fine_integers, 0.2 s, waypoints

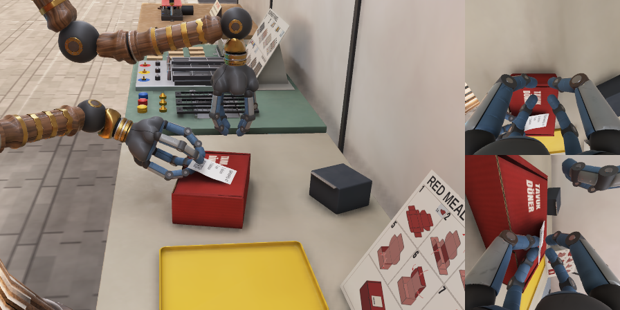R 592 -26 119, 90 -21 -37, 9 -75 65, 22, tips 0 -20 175, 22 0 178, 0 22 178, -16 -6 173. L 708 118 153, 0 0 -100, 85 52 0, 38, tips 0 29 179, 28 0 179, 0 -29 179, -28 0 179. Base. Camera 486 -1291 705, 14 90 -41, 99 -14 3
59221,-2623,11873,21486,6050,13209,2213,0,-1950,17481,2182,27,17797,6,2223,17830,-1625,-608,17338,70822,11771,15268,15324,27407,38,3823,0,2913,17901,2830,1,17868,3,-2870,17855,-2840,12,17859,0,0,0

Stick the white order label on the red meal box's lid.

59215,-2622,11875,21486,6051,13209,3472,0,-3164,17984,2264,27,17795,6,2223,17930,-3225,192,17938,70797,11759,15274,15323,27406,38,3864,0,2921,17900,2865,1,17883,3,-2907,17870,-2873,11,17873,14,7,-2
